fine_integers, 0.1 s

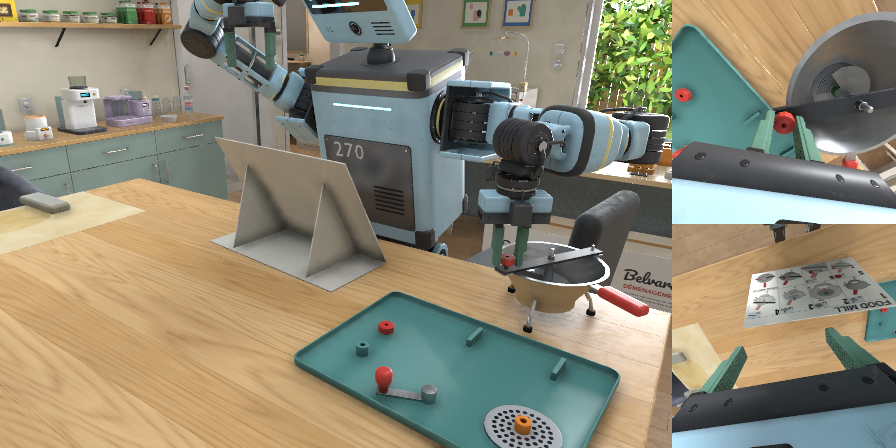R 333 -152 442, 0 0 -100, 0 100 0, 110. L 324 458 129, -1 0 -100, -59 81 0, 27. Base. Camera 1164 715 498, -75 -57 -35, -60 80 0
33265,-15214,44194,-2,31390,-36,11000,32360,45824,12882,9702,-29807,-26,2666,0,0,0

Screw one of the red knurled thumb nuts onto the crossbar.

33255,-15179,44194,-2,31391,-38,11000,32356,45819,12680,4466,-31030,-46,1672,-1,-12,1
